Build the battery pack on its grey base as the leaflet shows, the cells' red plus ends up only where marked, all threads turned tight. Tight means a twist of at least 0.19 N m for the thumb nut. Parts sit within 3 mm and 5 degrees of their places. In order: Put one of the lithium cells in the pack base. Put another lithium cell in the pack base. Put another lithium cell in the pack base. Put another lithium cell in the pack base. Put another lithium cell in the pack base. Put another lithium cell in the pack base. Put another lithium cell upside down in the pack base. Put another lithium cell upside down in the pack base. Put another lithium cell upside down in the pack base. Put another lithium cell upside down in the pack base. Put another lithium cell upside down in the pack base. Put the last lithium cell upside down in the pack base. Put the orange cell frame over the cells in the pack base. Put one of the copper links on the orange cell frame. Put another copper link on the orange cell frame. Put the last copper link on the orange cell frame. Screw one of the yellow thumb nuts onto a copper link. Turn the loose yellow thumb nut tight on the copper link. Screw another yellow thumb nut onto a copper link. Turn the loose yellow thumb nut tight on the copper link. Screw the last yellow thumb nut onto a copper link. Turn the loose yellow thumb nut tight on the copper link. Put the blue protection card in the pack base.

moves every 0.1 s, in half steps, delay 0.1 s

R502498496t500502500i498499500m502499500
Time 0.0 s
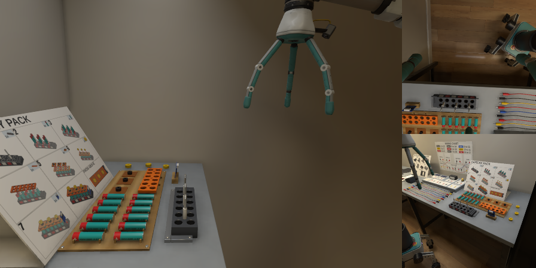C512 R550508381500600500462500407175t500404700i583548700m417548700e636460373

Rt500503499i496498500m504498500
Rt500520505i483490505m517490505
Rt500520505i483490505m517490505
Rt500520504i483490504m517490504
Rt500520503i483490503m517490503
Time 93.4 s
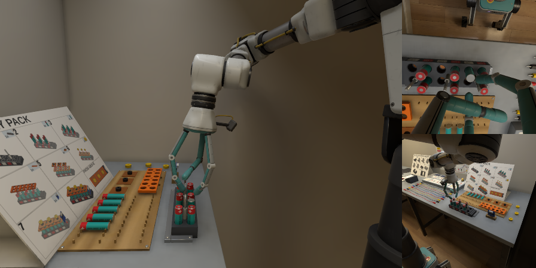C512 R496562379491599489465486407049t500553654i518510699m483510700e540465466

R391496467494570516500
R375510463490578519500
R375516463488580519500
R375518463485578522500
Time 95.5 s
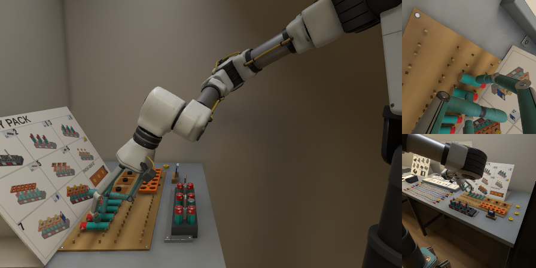C512 R446578367455589497411454493049t500553654i518510699m483510700e523488445

R502530500500500500500
hold
hold
hold
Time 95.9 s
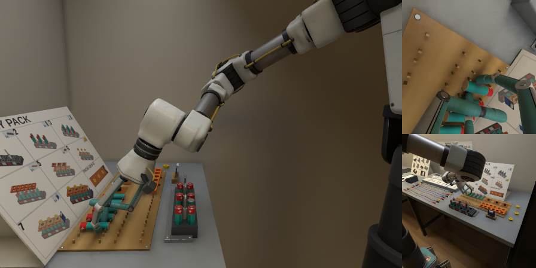C512 R446584367455589496411455493049t500553654i518510699m483510700e523490443

hold
Ri496498501m504498501
hold
Ri496498501m505497501
Ri494497500m506496500
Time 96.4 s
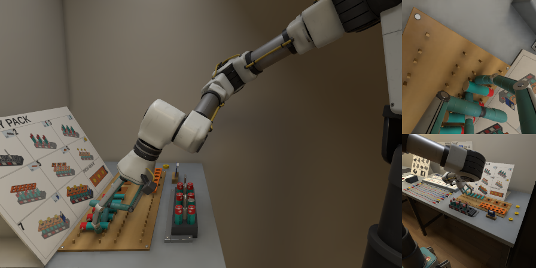C512 R446584367455589496411455493046t500553654i515508700m485509701e524490443

Rm507496499
Ri493497500m508496498
Ri492498499
hold
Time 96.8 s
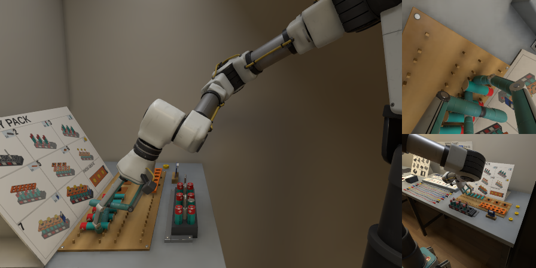C512 R446583367455589496411454493043t500553654i514507702m486507702e524490443

hold
Ri489496497m510496497
Rm511496497
hold
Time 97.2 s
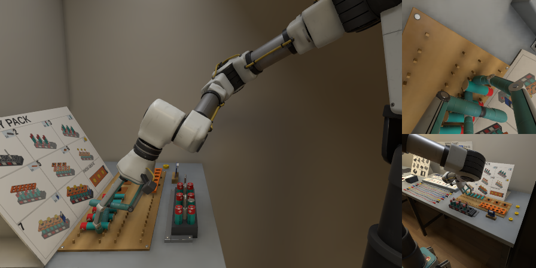C512 R446583367455589496411454493042t500553654i513506702m486506702e524490443

Ri489497497
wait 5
R504476499
R504454499502496500500
R509434502515472501500
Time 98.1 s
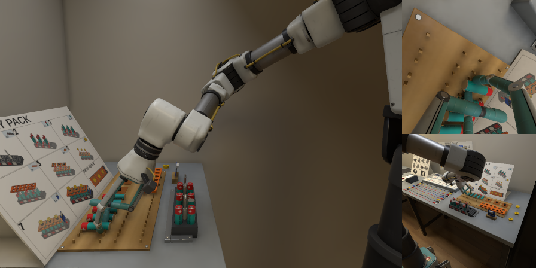C512 R446583367455589496411455493041t500553654i513505702m486505701e524490443

R517430504529442499500
R524440506545410499500e485430524
R531452507555388497500e483424521
R533462510559376496500e481424515
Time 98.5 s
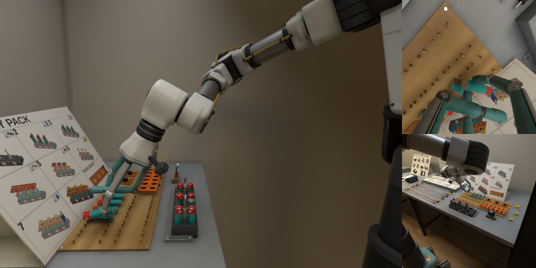C512 R449573368456590496419459459041t500553654i513505702m486505701e522483447

R533466510561370495500e485426516
R533468510559366496500e486428512
R534472512559364498500e491430513
R538476511557364496500e492434510
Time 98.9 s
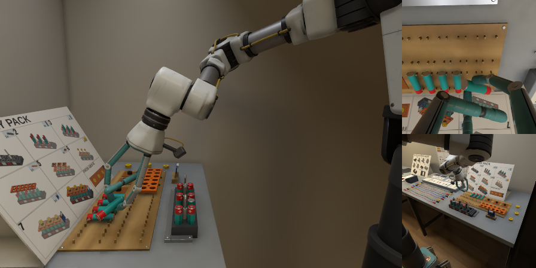C512 R453568369460592496460479411041t500553654i513505702m487505701e520471449

R540482513555362497500e497438511
R540488513555362497500e496444507
R541496515552362495500
R541504515550362496500e504470509
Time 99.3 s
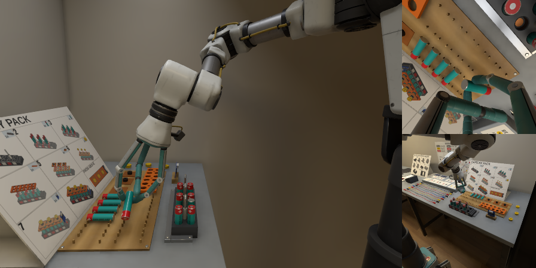C512 R459566371465593497532509406041t500553654i513505702m487505701e518461450

R541512515548362494500e511492512
R538516513546362495500e514502513
R538518513542366496500e516508515
R537522509532396496500e513510511
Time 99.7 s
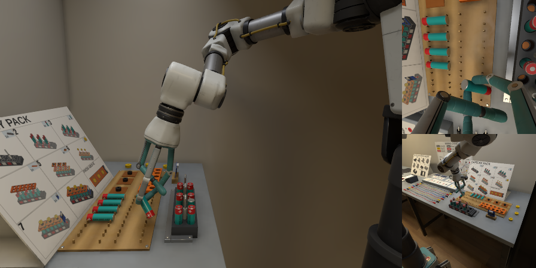C512 R466568374470595497590527466041t500553654i513505702m487505701e519458451

R537524507522430499500
R528518503
R519510501
R508502498
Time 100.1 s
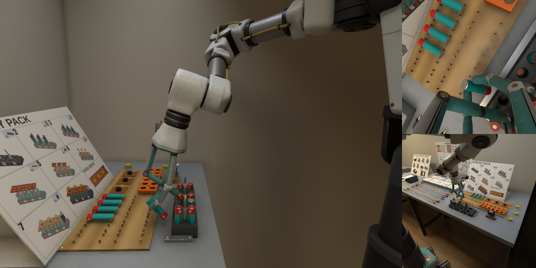C512 R471571376472596498596528506041t500553654i513505702m486505701e520459453

R503500497500498500500
R501498498
hold
hold
R510500498
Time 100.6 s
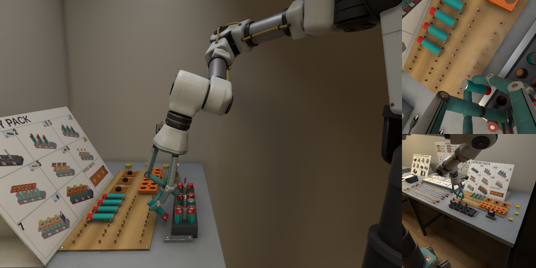C512 R472572376473596498596528508041t500553654i513505702m486505701e521460453

R514502499501500496500e510512508
R516498500503500481500e497502497
R513490501505500462500e479484483
R508484500505500445500
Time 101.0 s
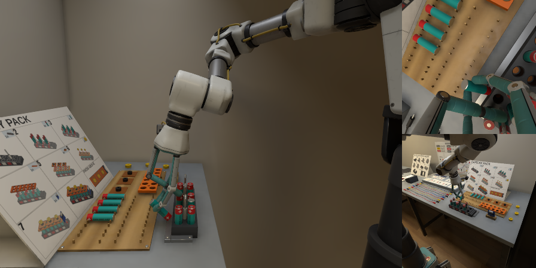C512 R474572376477597498597523508041t500553654i513505702m486505701e521461453

R507482496505500437500
R509482496506500435500
R511486495506500433500
R514490497506500433500
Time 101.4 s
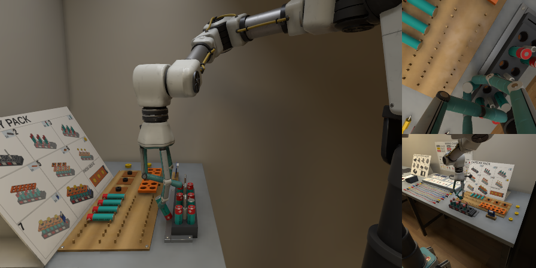C512 R477571377509600501599491508041t500553654i513505702m486504701e514456446

R513490495505502437500
R513476495503502454500
R511460495502508475500
R519460501504532499500e515474525
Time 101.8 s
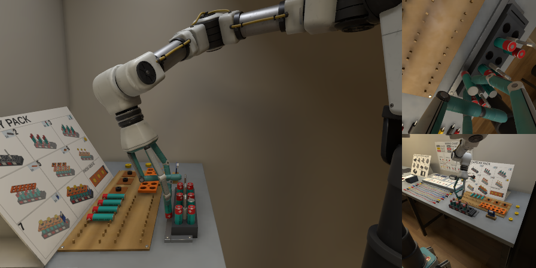C512 R480568376540592503591460507041t500553654i513505702m487504701e505456435

R529470507508562517500
R538484513510586522500
R542492512508596523500
R538496511503588520500
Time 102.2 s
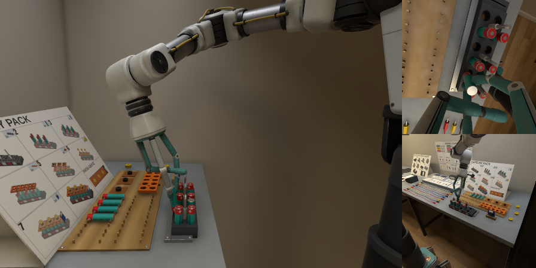C512 R483564377533594495591467476041t500553654i513505702m487504701e510452441

R531496507499572515500
R521496503498548509500
hold
hold
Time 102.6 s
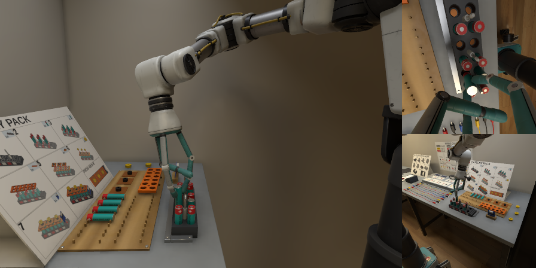C512 R487564378522596485578474444041t500553654i513505702m487504701e520452453

R503498495500504500500
hold
hold
hold
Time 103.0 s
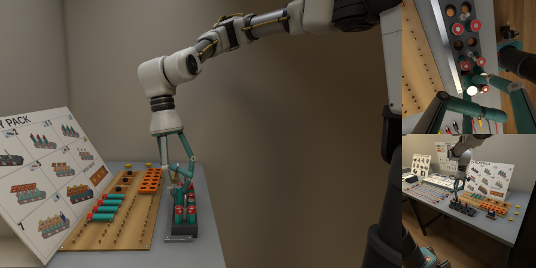C512 R487564378521596484576474441041t500553654i513505702m487504701e522452454

R507502496509500510500e497496497
R511504493516500517500
R510506491516500517500
R508508492
R503510497
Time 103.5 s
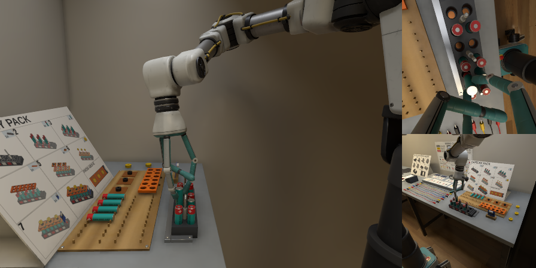C512 R488565378516598489578480440041t500553654i513505702m487504701e521452454

R502514500
R500520502497500495500
R499526502491500488500
R497532503485500479500
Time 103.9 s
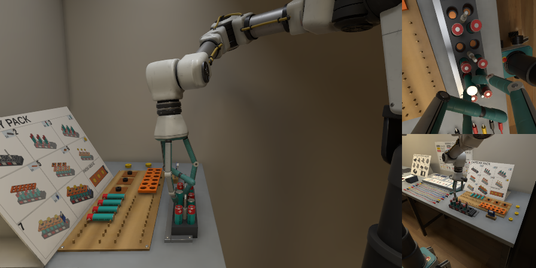C512 R488568378514599491578484440041t500553654i513505702m487504701e520453453

R493532504479500474500
R494524501482500478500
R498512500
hold
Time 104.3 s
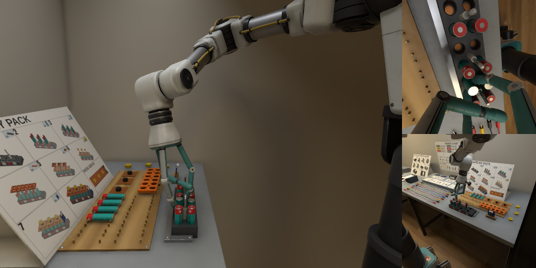C512 R487573378526595483575469442041t500553654i513505702m487504701e519456452

hold
hold
hold
Ri506503500m494503500
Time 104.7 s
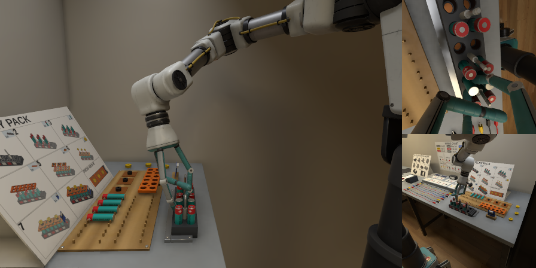C512 R487573378528594480574466443041t500553654i513505702m487504701e519457451

Ri505503499m495503499
hold
Ri502502499m498502499
Ri500502499m500502499
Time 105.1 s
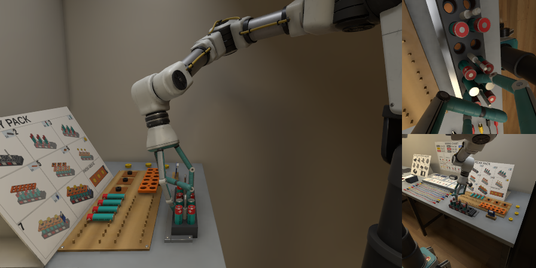C512 R487573378528594480574466443049t500553654i518508701m482507700e519457451

hold
Rm501502500
hold
Ri500501500
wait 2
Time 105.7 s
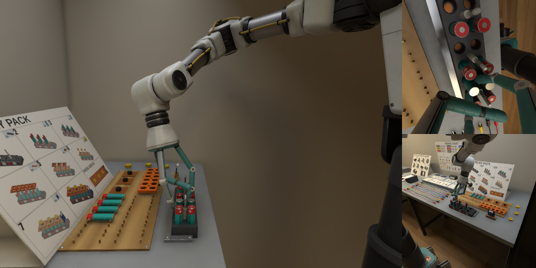C512 R487573378528594481574466443049t500553654i517509700m482510700e519457451

R503474497
R501450498500502500500e509472512
R489424497505516503500
R476418496512534505500
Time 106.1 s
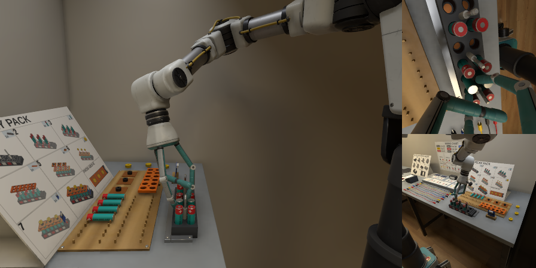C512 R487570378528594480574466442049t500553654i517510700m483510700e519455452

R455436495521568509500
R440466492526598512500
R428490493525620517500e500490500
R423502490521632519500
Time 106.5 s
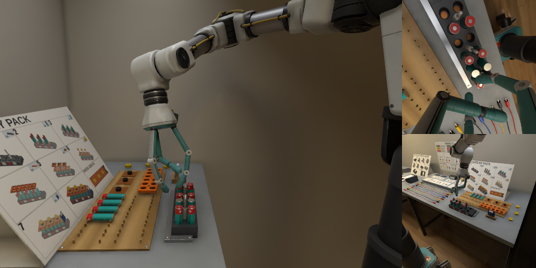C512 R481560378519597482555475421049t500553654i517510700m483510700e521450454

R421504491514636521500
R423506490508638523500
R423506490498638525500
R423508490490638527500
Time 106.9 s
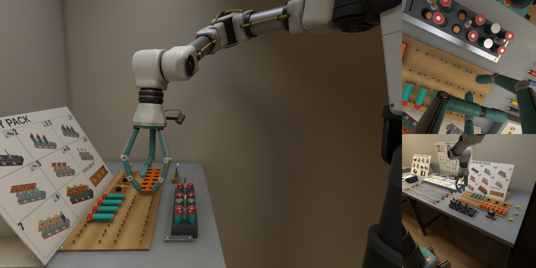C512 R467561377497599487491487401049t500553654i517510700m483510700e520450453

R425516490482636529500e504552499
R430528493475636531500
R440546492467632533500
R455560493463624532500
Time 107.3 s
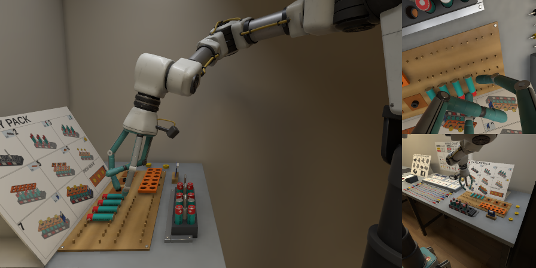C512 R453564376474596492429475434049t500553654i517510700m483510700e519458452

R472564495467594527500
R487558497478560518500
R495540497488530511500e509536496
R500524498
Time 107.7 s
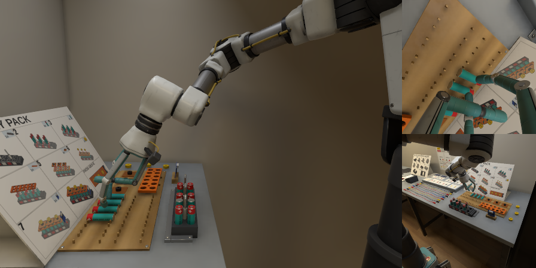C512 R446573376457590496411457486049t500553654i517510700m483510700e521472450

hold
hold
hold
hold
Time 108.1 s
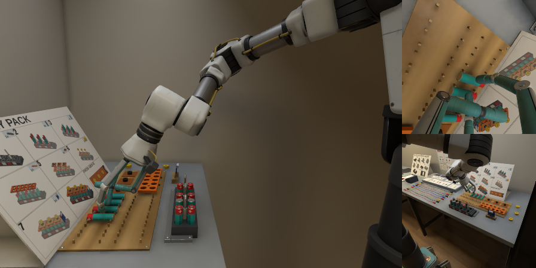C512 R445576376454589497411454492049t500553654i517510700m483510700e522475449

R503512497
R503526497
R503538497498500499500
R501540498
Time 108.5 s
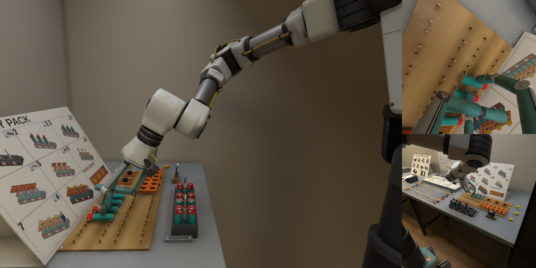C512 R445579376455589497411454492049t500553654i517510700m483510700e521476449

R502530500
R504516499500502500500
hold
Rm500500499
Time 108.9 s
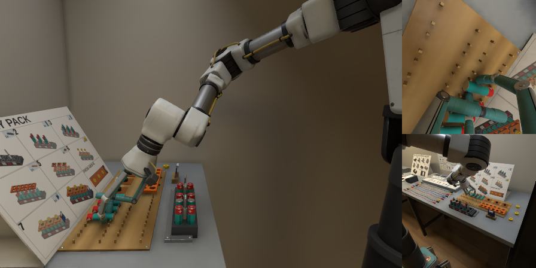C512 R445584376455589496411455493049t500553654i517510700m483510700e522478448

Rm499500499
R501498498
Ri495497500m504498501
hold
Ri495497500m504498501
